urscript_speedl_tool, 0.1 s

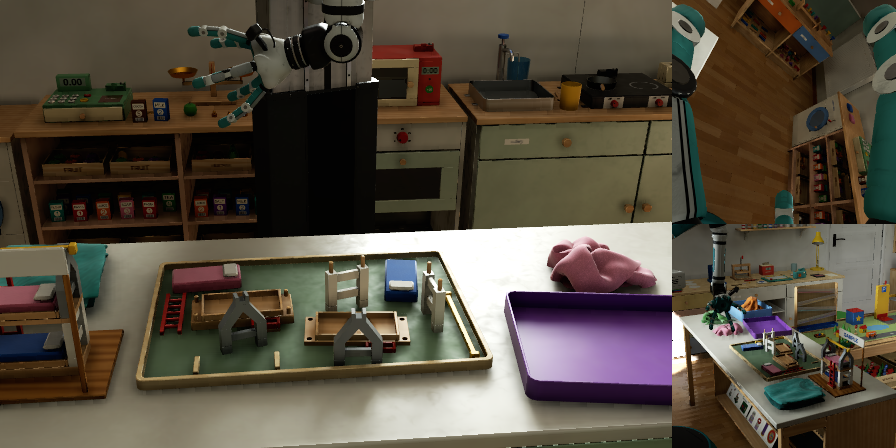R -226 377 1425, -95 29 11, 14 11 98, 158, tips 0 -90 147, 85 -28 147, 53 73 147, -53 73 147, -85 -28 147. Base. Camera 703, 0 43 90, 100 0 0

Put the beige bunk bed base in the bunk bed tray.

speedl(in_tool([-0.057, -0.082, -0.022, -0.32, -0.14, 0.80]), a=5)
rq_move(0)
set_thumb([0.000, 0.030, 0.000])
set_index([-0.030, 0.010, 0.000])
set_middle([-0.020, -0.030, 0.000])
set_ring([0.020, -0.030, 0.000])
set_little([0.030, 0.010, 0.000])
set_base([0.000, 0.000, 0.00])
